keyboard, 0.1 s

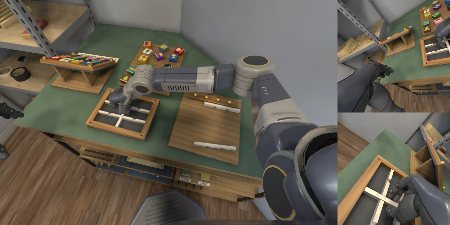R -188 553 371, -1 100 0, -94 -1 35, 15, tips 14 30 125, 25 59 126, 6 60 125, -10 42 57, -22 42 52. L -410 376 182, 0 100 0, 23 0 -97, 96, tips 15 12 123, 21 -106 124, 4 -106 125, -13 -107 122, -28 -104 102. Base. Head -13 57. Camera 579, 0 84 55, 100 0 0

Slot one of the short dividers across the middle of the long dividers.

R> d2 r11 q1 z7 thumb 0 1 0 ring 0 2 -1 little 1 -1 3
